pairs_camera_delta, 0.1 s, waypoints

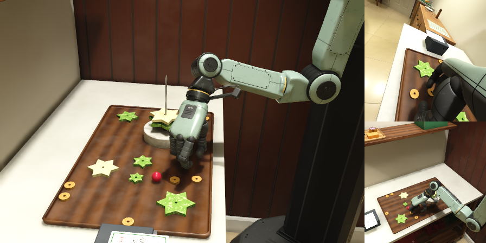R 31 111 1007, 4 90 43, -50 39 -78, 20, tips 22 29 129, 23 84 131, 8 52 89, -14 48 80. Base. Camera 624, 4 -88 -47

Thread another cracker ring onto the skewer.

position x=+6 y=+30 z=-2 rotation rx=+0.5 ry=-3.2 rz=-1.3 grip=-1 thumb thumb_x=+0 thumb_y=+0 thumb_z=+0 index index_x=+0 index_y=+0 index_z=+0 middle middle_x=+0 middle_y=+0 middle_z=+0 ring ring_x=+0 ring_y=+0 ring_z=+0 | base forward=+0 left=+0 turn_left=+0.1
